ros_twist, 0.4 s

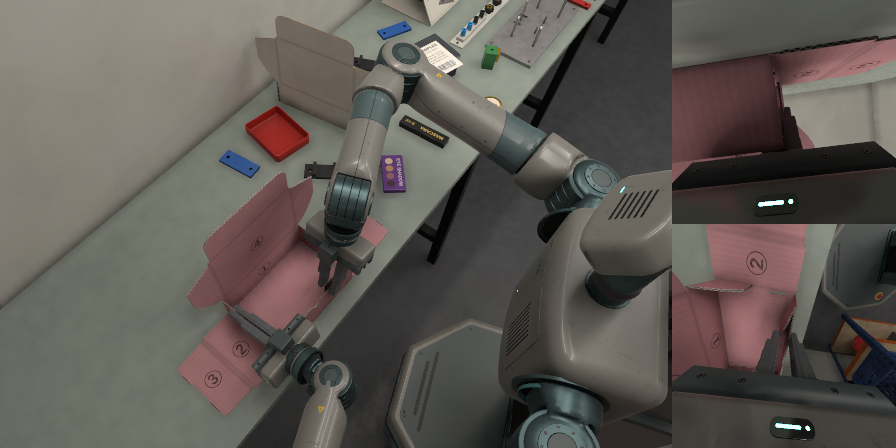R 491 26 868, 7 20 -98, -95 33 0, 20. L 643 146 861, 91 -32 -27, 33 94 0, 2. Base. Camera 345 426 1825, 16 -49 -86, -94 -33 1

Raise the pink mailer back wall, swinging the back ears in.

right_twist: {linear: {x: -0.010, y: -0.166, z: 0.067}, angular: {x: 0.21, y: 0.16, z: -0.98}}
right_gripper: {position: 0.016}
left_twist: {linear: {x: 0.000, y: 0.001, z: 0.000}, angular: {x: 0.00, y: 0.00, z: 0.00}}
left_gripper: {position: 0.000}
cmd_vel: {linear: {x: 0.000, y: 0.000}, angular: {z: 0.000}}
